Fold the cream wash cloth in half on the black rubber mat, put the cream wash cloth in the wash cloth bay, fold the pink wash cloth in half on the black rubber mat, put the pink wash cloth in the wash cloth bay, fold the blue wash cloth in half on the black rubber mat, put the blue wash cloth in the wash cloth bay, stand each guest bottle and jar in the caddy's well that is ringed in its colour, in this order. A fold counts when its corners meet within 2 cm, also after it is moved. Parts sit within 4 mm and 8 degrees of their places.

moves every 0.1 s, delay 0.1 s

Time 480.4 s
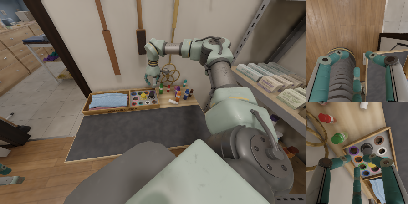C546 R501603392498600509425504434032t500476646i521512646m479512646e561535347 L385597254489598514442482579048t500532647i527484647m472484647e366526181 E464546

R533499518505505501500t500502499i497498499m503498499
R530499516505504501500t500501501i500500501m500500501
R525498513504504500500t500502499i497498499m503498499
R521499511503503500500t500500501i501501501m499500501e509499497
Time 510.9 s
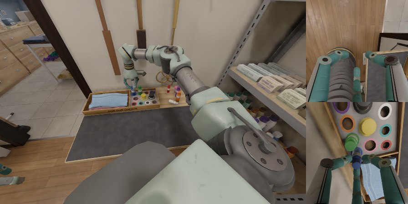C545 R464608400500600500439500421029t500478646i520511647m480511646e520541358 L386596264489598514442482579048t500532647i527484647m472484647e367524191 E464546

R501482498
R502479498
R506477496
R512478494501501500500
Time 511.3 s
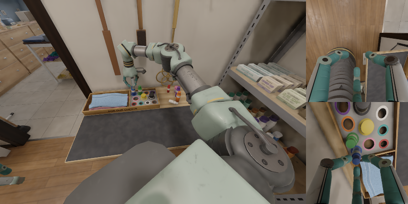C545 R464603400500600500439500421029t500478646i520511647m480511646e521537358 L386596264489598514442482579048t500532647i527484647m472484647e367524191 E464546

R520483490501503500500
R527489488502504501500
R532495486502505501500
R535498486502504501500
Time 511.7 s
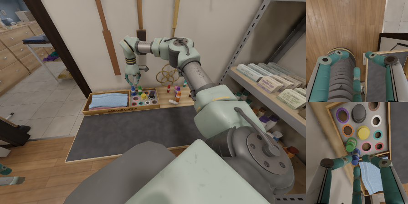C545 R471599397499600502436501423029t500478646i520511647m480511646e532534359 L386596264489598514442482579048t500532647i527484647m472484647e367524191 E464546

R538498487502505501500
R540498488502504501500
R542499489502505500500
R543499489502504500500
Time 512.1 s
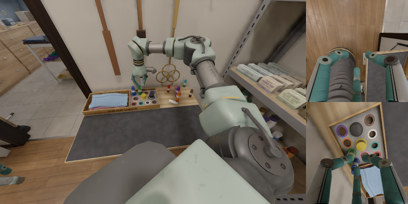C545 R482599393499600505433502426029t500478646i520511647m480511646e547533359 L386596264489598514442482579048t500532647i527484647m472484647e367524191 E464546

R544499490502505500500
R545499490502504501500
R546499492502504501500
R546499492502504501500
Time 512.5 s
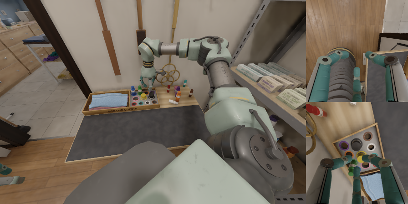C546 R498603386498600507429504430029t500478646i520511647m480511646e563538352 L386600260489598514442482580048t500532647i527484647m472484647e367529188 E464546

R546499494502504500500
R546499494502504500500
R545499495502504500500
R545499495502504500500
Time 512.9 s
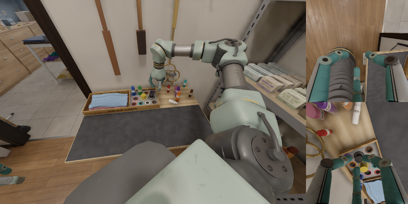C546 R512603385498600510426505433029t500478646i520511647m480511646e576539348 L386600260489598514442482580048t500532647i527484647m472484647e367529188 E464546

R544499495
R543499496501503500500
R541498497501503500500
R540499498501503500500
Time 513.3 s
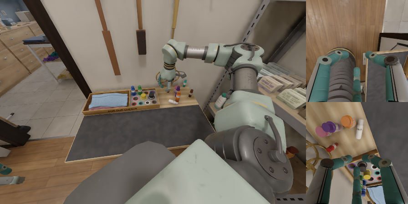C546 R525603384498599511423506436029t500478646i520511647m480511646e588541343 L386600260489598514442482580048t500532647i527484647m472484647e367529188 E464546

R538499498502503500500
R536499498
R534499498502502501500
R531498498501502500500
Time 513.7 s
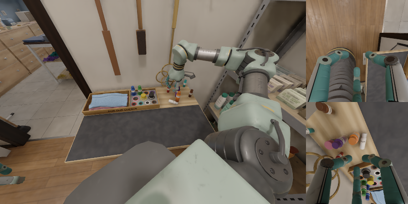C546 R537604383498599513422507438029t500478646i520511647m480511646e597544337 L386600260489598514442482580048t500532647i527484647m472484647e367529188 E464546

R528498498501502500500
R524499499501502500500
R517504499
R510507499
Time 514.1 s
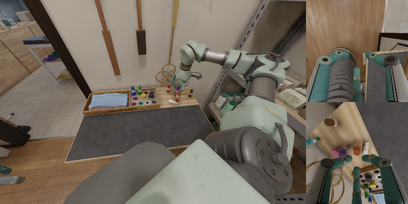C546 R545604383498599514420507440029t500478646i520511647m480511646e603547333 L386600261489598514442482580048t500532647i527484647m472484647e366529188 E464546

R504507499
hold
hold
hold
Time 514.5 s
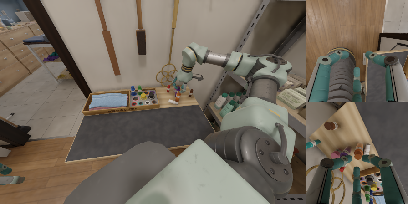C546 R546606383498599514420507440029t500478646i520511647m480511646e603547332 L386600261489598514442482580048t500532647i527484647m472484647e366529188 E464546

hold
hold
hold
R499499499
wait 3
R500498499
hold
hold
R501501500
R501504500
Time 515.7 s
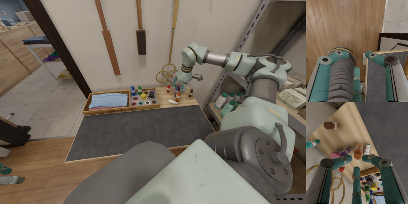C546 R545606383498599514420507440029t500478646i520511647m480511646e603547333 L386600261489598514442482580048t500532647i527484647m472484647e366529188 E464546

R501507500
R501508500
R501509499
R501510499
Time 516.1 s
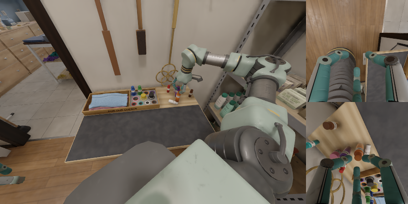C546 R546608384498599514420507440029t500478646i520511647m480511646e603548333 L386600261489598514442482580048t500532647i527484647m472484647e366529188 E464546

R500511499
R500512499
R500511499
R500508499
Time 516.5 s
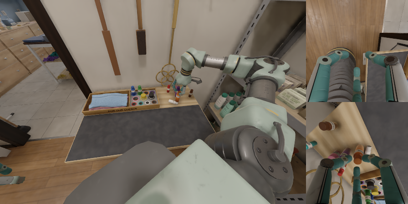C546 R546612384498599514420507440029t500478646i520511647m480511646e603549333 L386600261489598514442482580048t500532647i527484647m472484647e366529188 E464546

R500505499
hold
hold
Rt500503501i496498500m503499501
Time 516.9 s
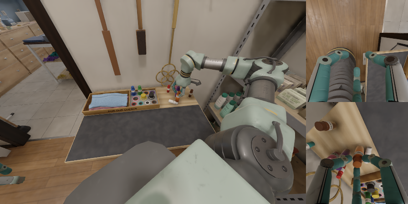C546 R546614384498599514420507440029t500478646i520511647m480511646e603549333 L386600261489598514442482580048t500532647i527484647m472484647e366529188 E464546

Rt500504501i495497500m504499501
Rt500504500m504498500
Rt500506500i495497500m505497500
Rt500506500i495497500m505497500
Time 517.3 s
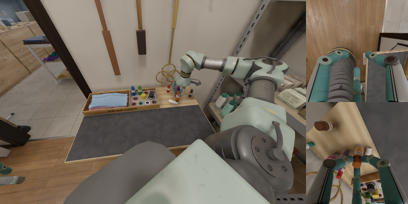C546 R546615384498599514420507440021t500481647i516509647m484509647e603549333 L386600261489598514442482580048t500532647i527484647m472484647e366529188 E464546

Rt500501500i495497500m505497500
Rt500503498i495497497m504498497
Rt500506496i491495494m508495494
Rt500511495i488493493m512494493
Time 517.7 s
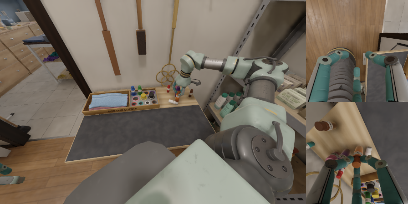C546 R546614384498599514420507440018t500482647i514508648m486508647e603549333 L386600261489598514442482580048t500532647i527484647m472484647e366529188 E464546

Ri488493493m511494494
Rt500509496
hold
hold
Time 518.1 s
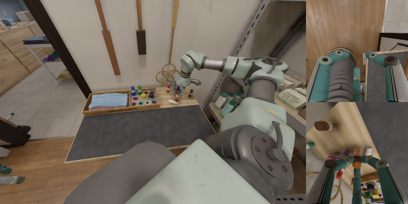C546 R546615384498599514420507440016t500484646i514508647m486508646e603549333 L386600260489598514442482580048t500532647i527484647m472484647e366529188 E464546

hold
R500495499
R500490498
R500485499
R500482499
R500480499
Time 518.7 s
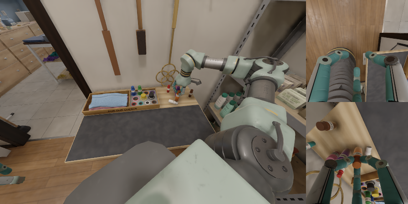C546 R546612384498599514420507440016t500484646i514508647m486508646e603549333 L386600260489598514442482580048t500532647i527484647m472484647e366529188 E464546

R500478499
R497476500
R494476500e494489504
R488476502500501500500
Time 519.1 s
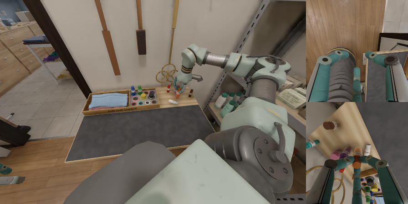C546 R545606384498599514420507440016t500484646i514508647m486508646e602547333 L386600260489598514442482580048t500532647i527484647m472484647e366529188 E464546

R483479503499502500500
R477483505
R473487505499502500500
R470491506500503500500
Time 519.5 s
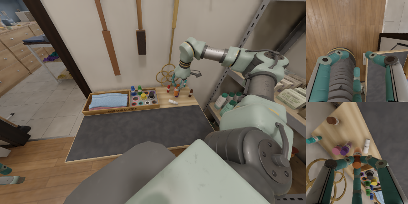C546 R540600385498599513419506441016t500484646i514508647m486508646e597543337 L386600261489598514442482580048t500532647i527484647m472484647e366529188 E464546

R469494506500503500500
R467497507500503500500
R467498507499503501500
R466498508
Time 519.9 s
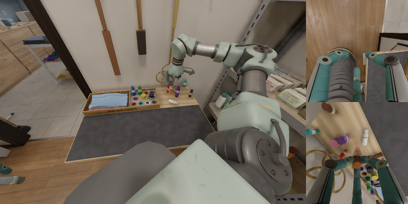C546 R530598388499599513417506444016t500484646i514508647m486508646e589540342 L386600260489598514442482580048t500532647i527484647m472484647e366529188 E464546

R466498508499503501500
R465498508500503501500
R465499507500503500500i487492492m509493495
R465498507500503500500
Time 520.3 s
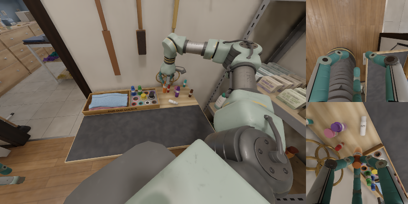C546 R519598390498599512416505447016t500484646i514508647m486508646e579539347 L386600260489598514442482580048t500532647i527484647m472484647e367529188 E464546

R466499507500503500500
R467498507500503501500
R467498507500503501500
R468498507499503501500
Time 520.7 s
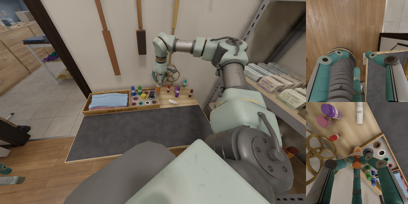C546 R509598393499599511414505449016t500484646i514508647m486508646e569538350 L386600260489598514442482580048t500532647i527484647m472484647e367529188 E464546

R469498507
R470499507499503500500e464496507
R472500506
R473502506500502500500
